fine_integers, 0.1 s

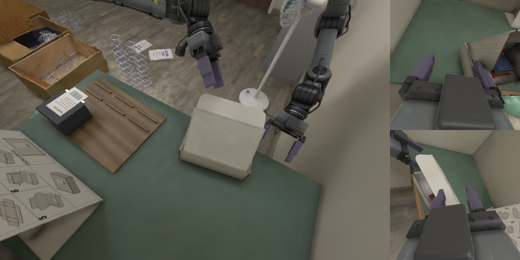R 396 -72 1106, 78 39 -49, 62 -48 62, 52. L 493 154 941, 79 -40 -47, -45 -89 0, 94. Base. Camera 770 -116 1457, -52 2 -85, -10 99 8
39623,-7245,110559,20936,15039,14941,5174,49348,15450,94107,24370,-5826,14591,9400,0,0,0

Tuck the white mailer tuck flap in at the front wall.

41266,-3843,110535,20921,16723,12373,5174,49371,15602,94139,24374,-5843,14592,9400,5,4,0
